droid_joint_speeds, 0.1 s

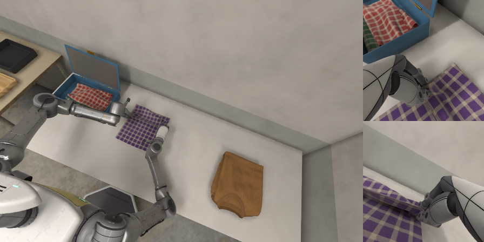R joints 21 29 -42 91 -31 -41 83, 718 -173 839, 56 13 -81, 83 -9 56, 0, tips 17 42 135, 26 53 135, 7 55 137, -11 51 132. L joints 67 36 -86 93 51 -75 168, 710 85 841, 26 -48 -84, -20 -88 44, 0, tips 18 -46 133, 25 -58 135, 7 -53 136, -11 -51 131. Torso joints 755. Base. Camera 200 -358 1982, 48 6 -87, 36 -92 14

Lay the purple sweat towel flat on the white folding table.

[-0.11, -0.04, 0.00, -0.01, -0.19, 0.02, 0.05, 0.99, 0.000, 0.000, 0.000, 0.000, 0.000, 0.000, 0.000, 0.000, 0.000, 0.000, 0.000, 0.000, -0.19, -0.01, 0.14, 0.05, -0.16, -0.09, -0.03, 1.00, 0.000, 0.000, 0.000, 0.000, 0.000, 0.000, 0.000, 0.000, 0.000, 0.000, 0.000, 0.000, 0.000, 0.000, 0.000, 0.00]
